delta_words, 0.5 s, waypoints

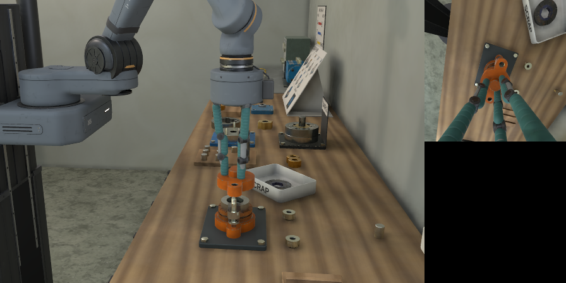R 48 313 887, 1 100 -1, 58 0 81, 29. Base. Camera 1295, 0 28 96, 100 0 0

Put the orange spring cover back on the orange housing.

R left 1 down 22 away 2 tipnear 1 close 29 B500501500
